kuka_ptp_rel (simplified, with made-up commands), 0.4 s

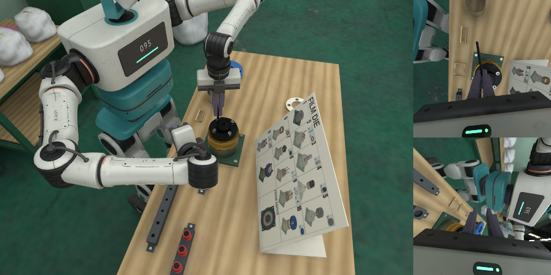R joints 94 38 -94 74 -30 111 -14, 369 -150 233, -75 43 -50, -44 25 87, 26. L joints 110 22 -99 106 -72 84 29, 393 48 169, 0 0 -100, 79 62 0, 5. Torso joints 387. Base. Camera 734 -472 824, -37 49 -79, 82 58 -3

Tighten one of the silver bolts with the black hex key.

L: PTP_REL {A1 3.74, A2 -0.77, A3 -4.07, A4 0.04, A5 2.86, A6 -3.42, A7 48.55}
L: GRIP(0.3)
